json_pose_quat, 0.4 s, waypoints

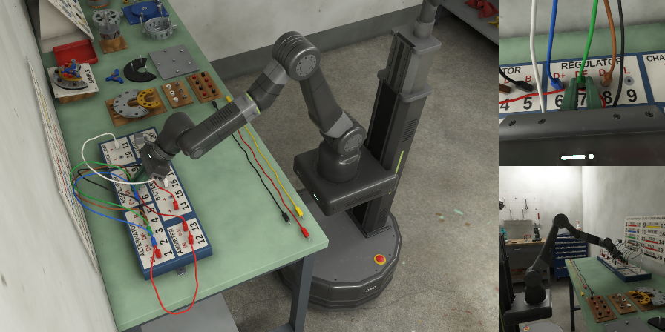R 755 -24 62, 71 0 -70, -1 -100 0, 11. Base. Camera 826 958 1146, -27 -62 -74, -91 42 -1
{"arm": {"position": [0.755, -0.024, 0.062], "rotation": [0.000, 0.922, -0.004, 0.386], "gripper": 0.011}, "base": [0.000, 0.000, 0.000]}

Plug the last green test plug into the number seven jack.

{"arm": {"position": [0.755, -0.024, 0.057], "rotation": [0.000, 0.924, -0.004, 0.383], "gripper": 0.000}}
